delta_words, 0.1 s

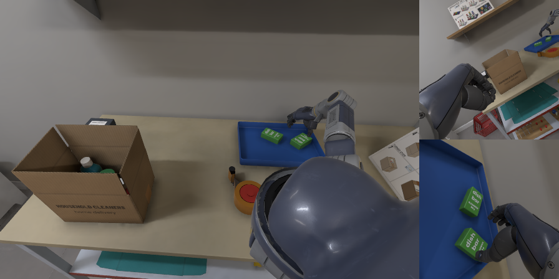R 398 533 686, 23 95 19, -63 0 77, 76, tips 15 1 124, 21 92 125, 4 93 125, -13 93 122, -27 93 108. L -500 278 -71, 29 86 42, -15 47 -87, 0, tips 15 -41 123, 21 -51 125, 5 -50 125, -13 -51 122, -28 -53 109. Base. Head -45 41. Camera 631, 0 65 76, 100 0 0

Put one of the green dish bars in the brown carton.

R right 27 down 17 away 8 tipaway 1 cw 4 tipright 2i500500500m500500500r500500500l500501500 L away 1t500498500i500503499m500501500r500500500l500500500 B500500500 E500500
